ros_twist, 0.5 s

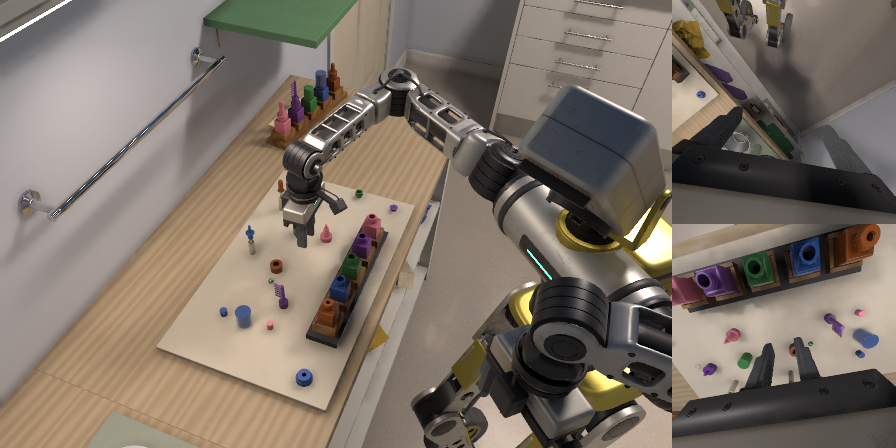R 385 -380 942, 0 0 -100, 67 75 0, 28. L 329 234 1204, 0 0 -100, 0 100 0, 110. Base. Camera 640 445 1837, -26 -66 -70, -94 35 1

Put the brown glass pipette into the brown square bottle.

right_twist: {linear: {x: -0.012, y: -0.250, z: 0.006}, angular: {x: 0.00, y: 0.00, z: -0.08}}
right_gripper: {position: 0.028}
left_twist: {linear: {x: 0.000, y: 0.000, z: 0.000}, angular: {x: 0.00, y: 0.00, z: 0.00}}
left_gripper: {position: 0.110}
cmd_vel: {linear: {x: 0.000, y: 0.000}, angular: {z: 0.000}}
